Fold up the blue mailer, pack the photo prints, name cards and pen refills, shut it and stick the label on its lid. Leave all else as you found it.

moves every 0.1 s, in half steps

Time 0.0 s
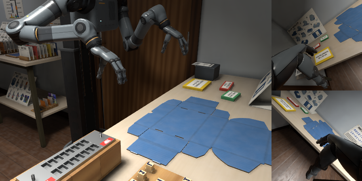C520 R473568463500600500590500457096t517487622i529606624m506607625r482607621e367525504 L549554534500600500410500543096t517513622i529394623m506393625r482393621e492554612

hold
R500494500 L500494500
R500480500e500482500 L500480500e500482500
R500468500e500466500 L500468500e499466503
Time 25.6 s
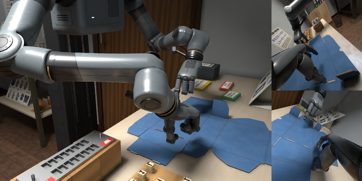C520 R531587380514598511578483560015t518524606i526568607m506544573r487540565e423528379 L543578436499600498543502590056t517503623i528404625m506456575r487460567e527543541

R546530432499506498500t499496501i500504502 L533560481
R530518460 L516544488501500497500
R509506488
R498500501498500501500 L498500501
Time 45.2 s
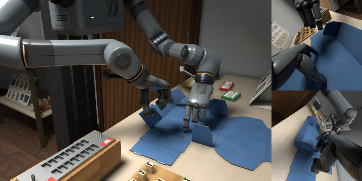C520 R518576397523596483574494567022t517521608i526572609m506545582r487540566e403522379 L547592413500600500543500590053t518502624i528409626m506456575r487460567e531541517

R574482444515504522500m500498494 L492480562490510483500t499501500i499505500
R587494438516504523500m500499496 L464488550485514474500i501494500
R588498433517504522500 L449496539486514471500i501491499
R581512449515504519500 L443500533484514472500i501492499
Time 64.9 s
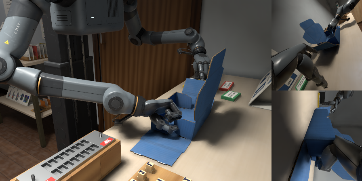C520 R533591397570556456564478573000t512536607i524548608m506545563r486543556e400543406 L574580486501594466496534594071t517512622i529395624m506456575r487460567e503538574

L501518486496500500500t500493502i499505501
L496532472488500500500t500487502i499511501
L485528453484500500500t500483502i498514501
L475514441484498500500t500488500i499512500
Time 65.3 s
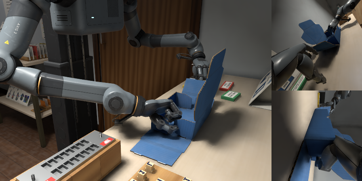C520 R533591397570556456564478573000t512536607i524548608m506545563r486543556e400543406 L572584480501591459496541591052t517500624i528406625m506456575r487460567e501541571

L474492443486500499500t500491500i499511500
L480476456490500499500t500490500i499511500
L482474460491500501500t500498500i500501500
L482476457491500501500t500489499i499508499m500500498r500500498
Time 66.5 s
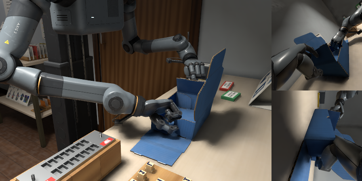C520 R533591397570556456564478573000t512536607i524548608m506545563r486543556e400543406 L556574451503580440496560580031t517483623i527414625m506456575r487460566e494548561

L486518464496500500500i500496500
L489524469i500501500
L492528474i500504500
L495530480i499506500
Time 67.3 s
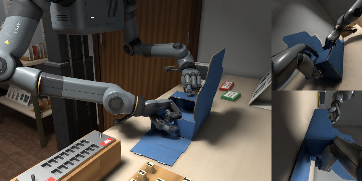C520 R533591397570556456564478573000t512536607i524548608m506545563r486543556e400543406 L551582444499580440501560580031t516484624i527417625m506456575r487460566e497550557

L501518495512510500500t501494499i500505500m500501497r500500498
hold
L500506496503502501500t500497500i500506500
Lm500500499r500500499
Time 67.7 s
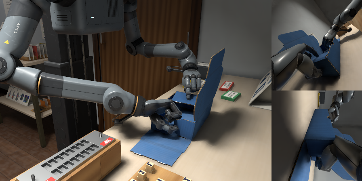C520 R533591397570557456564478573000t512536607i524548608m506545563r486543556e400543406 L551584444496584445506555583026t516480623i527417625m506457572r487460565e500549556

Lt501496500i500507500
L502506496503502501500t501495499
L501508495509506499500
L500508493513508499500
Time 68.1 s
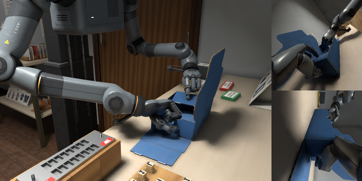C520 R533591397570557456564478573000t512536607i524548608m506545563r486543556e400543406 L551584444495585448508552585025t516479623i527419625m506457572r487460564e501549556

L500508493516510500500t501496500
L499510494518512499500t501495500i500506499
L499510494517512497500
L500510496517512497500
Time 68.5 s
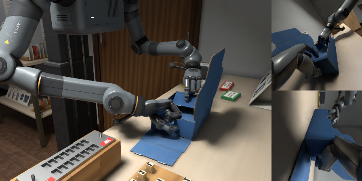C520 R533591397570557456564478573000t512536607i524548608m506545563r486543556e400543406 L551585444493590457515544589022t516477623i526421625m506457572r487460564e507548555

L500510496518512499500
L499512494520512498500t502495500i500505500
L499514494525514495500
L496516493531518494500t501495499i500505500
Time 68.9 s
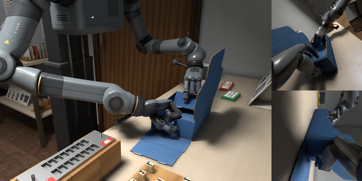C520 R533591397570557456564478573000t512536607i524548608m506545563r486543556e400543405 L550586444493596472525529592018t516475623i526423625m506457569r487460564e514546553

L494518494533518493500t501495499i500506499
L494518494534516492500t501495499
L494518494535510489500
L497518495533506490500t501495499
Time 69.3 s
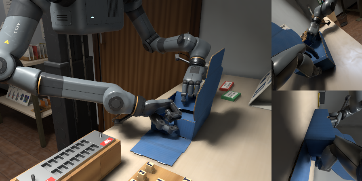C520 R533591397570557456564478573000t512536607i524548608m506545563r486543556e400543405 L550586444499600494537506593015t516473623i526427624m506457567r487460564e523544547

L497516495532504491500i500503500e520498467
L499514494531502489500t501494499i500503500
L501514495529500490500t501492499i500504500m500499504r500499499
L501512495526498492500t502490499i500505500m500500502
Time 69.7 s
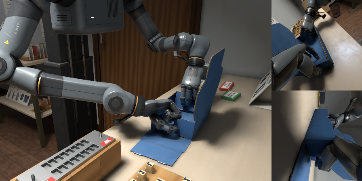C520 R533591397570557456564478573000t512536607i524548608m506545563r486543556e400543406 L549587444507599515538483591013t516473623i526429624m506456569r487460564e528543540

L502510496518498494500t502489498i500505500r500499498
Lt502487497i500506499m500500499r500500498
Lt502487497i500507499m500500498r500500497
Li500505499m500500497
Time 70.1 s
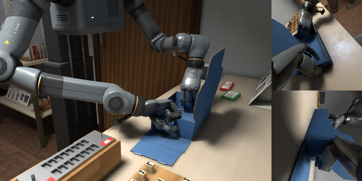C520 R533591397570557456564478573000t512536607i524548608m506545563r486543556e400543406 L549587444510597523536475590009t516470623i525434624m506456569r487459561e529542538

Lt501491498i500501500m500500497r500500497
Lt501494499i501498501m500500497r500499498
Lt501488497i500502500m500500499r500499499
Lt502481494i499510497m500501500r500500501
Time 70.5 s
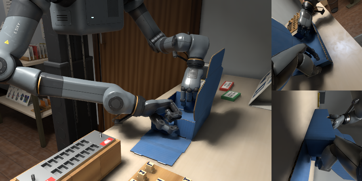C520 R533591397570557456564478573000t512536607i524548608m506545563r486543556e400543406 L549588445510597523536475590010t515470623i525433624m506455566r487458558e529542538

L501504497499500503500t503480494i499512496m500501501
L502504499498500504500t503477493i499512496
L502502499493500504500t504476492r500500501
L503500501482500508500t504476491
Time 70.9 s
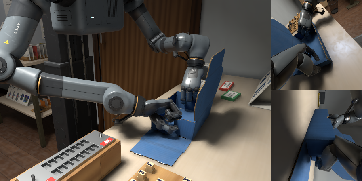C520 R533591397570556456564478573000t512536607i524548608m506545563r486543556e400543406 L549587445509597521537477590003t515468623i525442622m506454567r487458559e529542539

L504498502473500513500t504475490
L505498504469500513500t505473489i500506498
L506498506467498514500t505472489m500502500r500500499
L507498508467498514500t505471488i499507498
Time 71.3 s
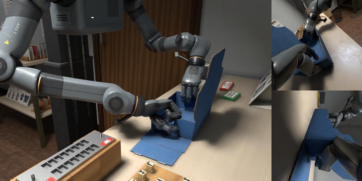C520 R533591397570556456564478573000t512536607i524548608m506545563r486543556e400543406 L549586445501600501539499592005t514469623i525442622m506453567r487458560e525543546

L508500509467498514500t505469487i499508497m500502500
L506502503468500516500t506469487i499514495m500502500
L505502501470500515500t506470487i499517493
L505502501469498513500t506470487i498519492m500502499
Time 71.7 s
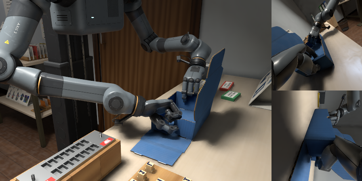C520 R533591397570556456564478573000t512536607i524548608m506545563r486543556e400543405 L550586447491597479538523590000t514463622i525440623m506454567r487458559e519544552

L505502501471498514500t506470486i498520491r500499499
Lt506470486i498521490
L502502496495500503500t507470485i498522489m500501499
Lt507469485i498522489m500501498r500500499
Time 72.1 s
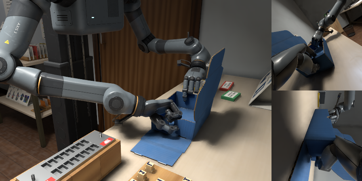C520 R533591397570556456564478574000t512536607i524548608m506545563r486543556e400543405 L550586447486593466535536586000t513461622i525442623m506454566r487457558e516545554

Lt508467484i498524488
R500524493t508517491i499487489 L500502493503502501500t507468484
R500520493t507515492i499489491 L500502488514502496500t507473488i499519491m500500498r500500499
R500514493t507513493i499490492 L501504486526500489500t506477490i499516493
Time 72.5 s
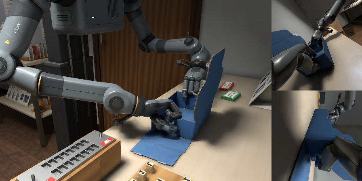C520 R533591397570557456564478574000t512536607i524548608m506545563r486543556e400543405 L550586447488595470536533588000t513460622i525441624m506455564r486458557e517545553

R500510493t507512494i499491493 L498506485531500489500t506479492i499514495
R500506493t507511495 L496508489531500489500t505481493i499512496
Rt506511495i499492494 L497510490531500489500t505482493i499510496
L498510492527502491500t505483493i499509496
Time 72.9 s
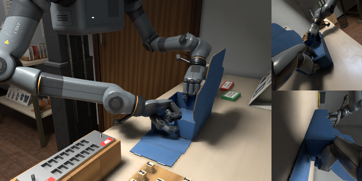C520 R533590396570556455564479573000t513536608i524548608m506545563r486543556e400543406 L551586446497599490537510592000t514460623i525442624m506455562r486458557e523543550

Rt505510495i499493494 L499512494519502493500i500508497
L498512497513500495500t505483494
L498512497i500507498
Lt504484494
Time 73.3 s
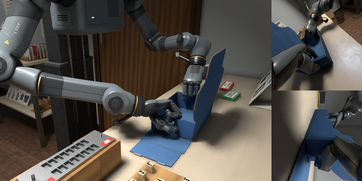C520 R533590396570556455564478573000t513536608i524548608m506545563r486543556e400543406 L551586446501600499537500593000t514461623i525442623m506455562r486458557e525543548

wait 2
Lt504485494i500505498
L499514498t504487495i500503499
L499520498t504488496i500502499
L499526498t504489497i500501500
L499530498t504491498i500504499
L499534498i500503499
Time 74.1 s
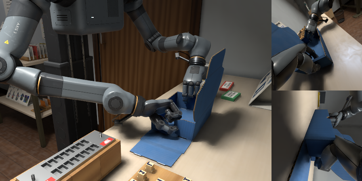C520 R533590396570556455564478573000t514536608i524548608m506545563r486543556e400543406 L551586445502600499538501593000t514462623i525442623m506454560r486458557e525543547

L500536500505500504500t503491497
L501538502
Lt503490497i500501500
hold
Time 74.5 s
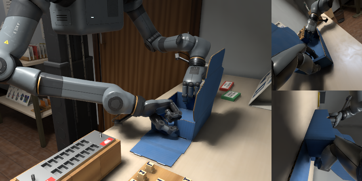C520 R532590396570556455564478573000t514536608i524548608m506545563r486543556e400543406 L550587445502600498538501593000t515464624i524443623m506455559r486458557e525543547

Rt503509495i499493495
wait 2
L501524497506500506500t501495499m500500502
L500512493504502507500t500499500i500499500m500500501
L501504490500502507500t500501500
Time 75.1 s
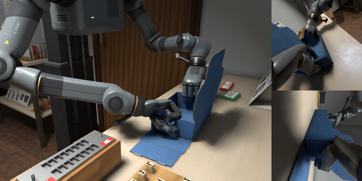C520 R533590396570556455564478573000t513535607i524548608m506545563r486543556e400543406 L550587445501600499539500592001t514466624i524443623m506455559r486458557e526543546

Rt503509496 L499498491496500505500t500500499i500498500
L499496494t500500499i500497500e493504495
Lt501500499i500496500
Lt501500499i500498500m500500501r500500501
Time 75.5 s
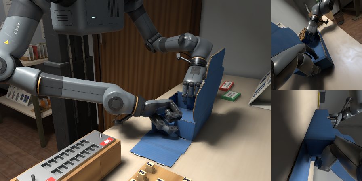C520 R533590396570556455564478573000t513535608i524548608m506545563r486543556e400543406 L550586444499600497539503592007t514471624i525440623m506455560r486458557e525543546

Lt502499499i500501500
hold
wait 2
Lt501498500
L498500501
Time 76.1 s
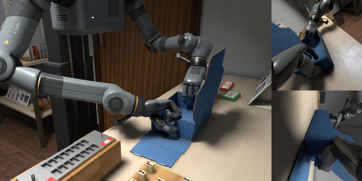C520 R533590396570556455564478573000t513535608i524548608m506545563r486543556e400543406 L550586444499600497539503592007t515471623i525441623m506455561r487458558e525543546

hold
Lt501497500
hold
hold
L503502501497500502500t502497500i500496502m500502511r500502509
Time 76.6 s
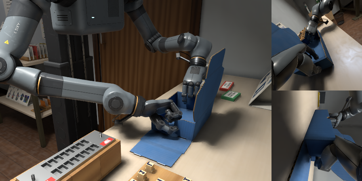C520 R533590396570556455564478573000t513535608i524548608m506545563r486543556e400543406 L550586444499600497539503592006t515470624i525441623m506455562r487458558e525543546

L504502502493502504500t502498500i500499502m500501514
L504502502i500501501
R502506499 L504504502498500501500i500504500
R511506512 L510508513i500505500
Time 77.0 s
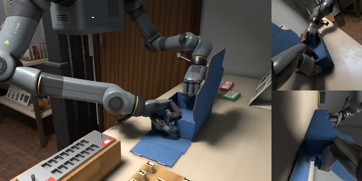C520 R533590396570556455564479573000t513535608i524548608m506545563r486543556e400543406 L550585445497600493539507592003t517469624i525441625m506457572r487460566e524543547

R519506526 L518508527i500504500
R524506534 L524508534i500505500
R526506538 L526510538t500496499i500503499m500500502
R526506538 L526508538t500491498i499507497m500501500r500500498
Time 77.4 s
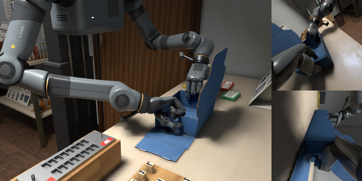C520 R538590403570556455564478574000t513535608i524548608m506545563r486543556e403546411 L555585451498600493539507592000t517467623i524444625m506456573r487460566e524542551

R525506539 L525508539t501486496i499512494m500500497r500500497
R524506537 L524508537t502485495i499515493
R522506534 L522508534i499513494m500500497r500500497
R514506520 L515510522m500500497r500500497
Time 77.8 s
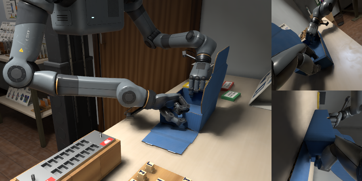C520 R542590409570556456564478574000t513535608i524548608m506545563r486543556e407550417 L559586458498600494539507592000t517465623i524445624m506456570r487459563e524540556

R505506509 L507512508i499514494m500500497r500500497
Rt502509496i500494496 Lm500500497r500500497
L501512502
Lm500500497r500499497
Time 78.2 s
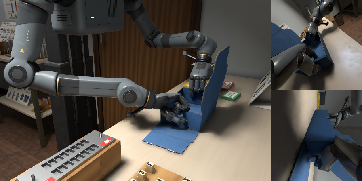C520 R542591410570556456564478574000t513535608i524548608m506545563r486543556e408550418 L560586459497600493539507592000t517464623i524445624m506456566r487459559e524540556

hold
Rt502507497i500495497
Rt501502499i500498499 L499514498m500499499r500499499
Rt500499500i500501500 L497516495
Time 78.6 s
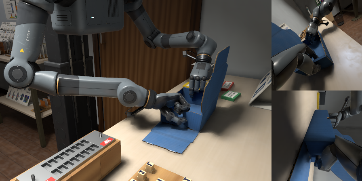C520 R542590410570556456564478574000t513535608i524548609m506545563r486543556e408550418 L560586458498600494539507592000t517465623i524446624m506455563r487458557e524540556

Rt500499500i500501500 L497516495
R502502499500502500500t500498500i500502500
R498484492506502510500t500498500i500502500e498500497 Li499512495
R494460485512504521500t501495499i501507500m500500502r500499502e499494475
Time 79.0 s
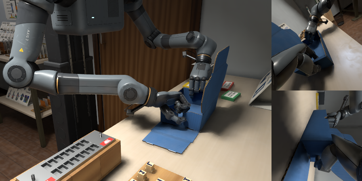C520 R542588409567561458565479573000t513532608i524551609m506545563r486543556e408550416 L559587458498600494539507592000t516466623i524447624m506455563r486458557e524540556

R491442489515502526500t502490501i501514500m500500506r500499505e505488460
R491438496518502527500t503487500i501518500r500499506
R491438501519500528500t503489501i502515500m500500506r500499505
R492444502516500528500t502495499m500500505r500499505
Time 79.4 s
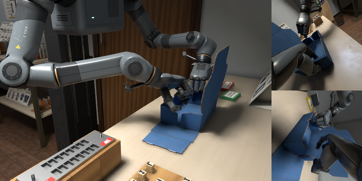C520 R539577409554576465569483570021t516520608i526569609m506544570r487541562e410547407 L559587458498600494539507592000t516466623i524447624m506455563r486458557e524540556

R496464500511500519500t501500499m500499505r500499504
hold
Rr500500502
Rr500500501
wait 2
R503500501
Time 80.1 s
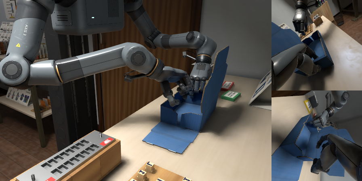C520 R538572410548582469570485569022t517520607i526572609m506543575r487540567e412546403 L559587458498600494539507592000t516466623i524447624m506455563r486458557e524540556

hold
R501500502
Lt503484495i499511496
R502502499
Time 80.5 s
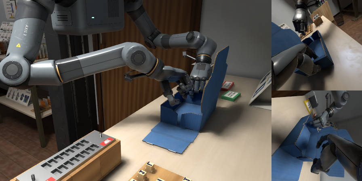C520 R538572410548582469570485569022t517520607i526572609m506543575r487540567e412546404 L559587458498600494539507592000t516466623i524446624m506455563r486458557e524540556

hold
R493500488507498505500 Lt502492498i500506498
R477498472518496515500 L498508497504500500500t500501500i500500499
R467496459525496520500 L497504495501500502500i500499500
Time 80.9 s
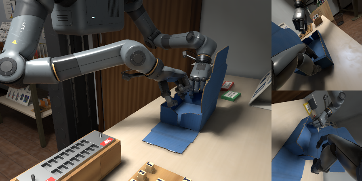C520 R535572407543587477570484569022t517520607i526572609m506543575r487540567e411543399 L559587458498600495539505592001t516468623i524446624m506455563r486458557e525540555

R463496456527496523500 L497498495491500505500t500501500i500499500
R463496459528494525500e496464454 L498488497487500505500t500501500i500498500
R463494459530494524500 L496476498489500504500t500502500i500497500
R462496457530494524500 L496454489494498501500t501509500i501489500m500501504r500501504
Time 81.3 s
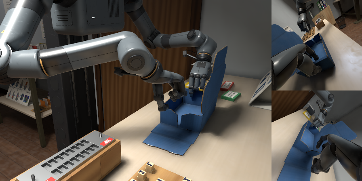C520 R526571399528596498571481568022t517520607i526572609m506543575r487540567e410536389 L559583457494599487538514591005t516470623i524442624m506455563r486458557e524540556

R462500455527494523500 L492430474503492498500t501514500i502484501m500502507r500501505
R466520453524496521500 L484440452513494495500i501486501m500501508r500501505
R472554447516496516500 L470486427521502492500t500506500m500500506r500501505
R480580445506498510500 L470538432519506493500t500501500m500499505r500501505
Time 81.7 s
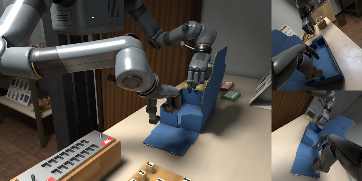C520 R519579389515598513571481568022t517520607i526572609m506543575r487540567e411532385 L554575445499600498538503593024t517482623i526427625m506456572r487459564e529540550

R486594448501500506500 L484582461511504496500
R492574463498500504500 L494580490i500499500m500500502
R496534486 L498542501
L500510504
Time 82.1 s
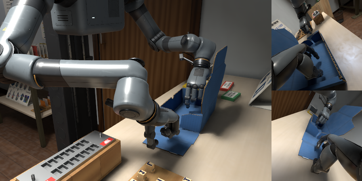C520 R518591382512598513571482568022t517520607i526572609m506543575r487540567e414534386 L553588442500600501539499592024t517482623i526426625m506456575r487460566e529541544

hold
hold
hold
hold
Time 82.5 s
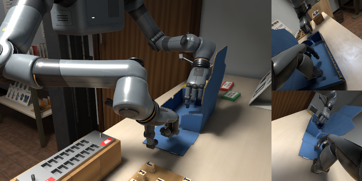C520 R517591382512598512571483568022t517520607i526572609m506543575r487540567e414534386 L553588442500600501539499592024t517482623i526426625m506456575r487460566e529542544

hold
R498498501
hold
hold
hold
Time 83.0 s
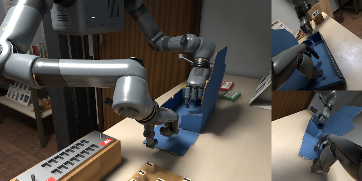C520 R517591383512599512571483568022t517520607i526572609m506543575r487540567e414534386 L553588442500600501539499592024t517482623i526426625m506456575r487460566e529542544

R504520491496498505500 L496516498
R509538483492494509500 L492530493500498500500e484512493
R507534489 L491536492
R506522499497498502500 L492532491497498499500
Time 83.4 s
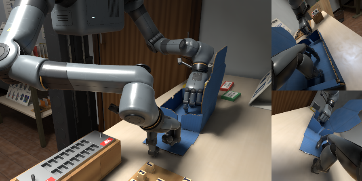C520 R518596380508599509570488571022t517520607i526572609m506543575r487540567e418534385 L551593441500600501538499593024t517482623i526426625m506456575r487460566e526543543

R506510510 L495520496
R511506519t500500501
R514506520 Lt500498500i500496500
R514506517 Li500496501
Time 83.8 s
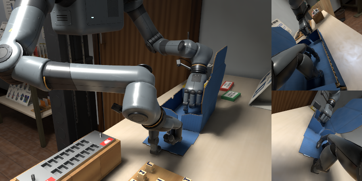C520 R520597383508599507570489571022t517520607i526572609m506543575r487540567e419535386 L551593440501600499537501593024t516483623i526429624m506456575r487460566e526544543

R509506511t501500501 Lt501497501i501495501
R505504509t501501501 L499520503501500502500
R502496503507500496500t501502501 L499520503i501494501
R500488500511500491500 Lt501496500i501493501
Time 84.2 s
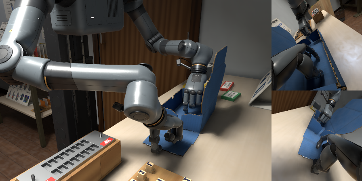C520 R520596384508599508570488571023t517519608i526572609m506543575r487540567e419535386 L551593440501600500537500593024t516483624i526429624m506456575r487460566e526544542

R502478499514500488500
R502472499517500486500t501503499 Li501493501
R503468501518500483500t501504499 Lt501496500i501493501
R505468504520500482500t501504499 Li501492501
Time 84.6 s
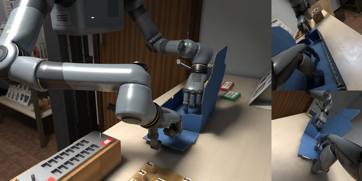C520 R520591384517597518568475569023t517518609i526572609m506543575r487540567e417535387 L551593440501600500537500593024t517482624i526428625m506456575r487460566e526544542

R506466506521500481500t501505499
R508464509523500480500 Lt501496499
R510462513521500481500t502505498 Li501491501
R514460520521500481500
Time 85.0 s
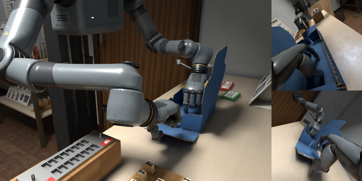C520 R521583385531590531563456564023t517519608i526572609m506543575r487540567e415537389 L551593440501600500537500593024t517482624i526428624m506456575r487460566e526544543

R520460527517500486500t502505499
R523462533513500490500t500500501 Lt501496500i501491501
R527466540509500492500t499498501 Li501491501
R530472545t499497501
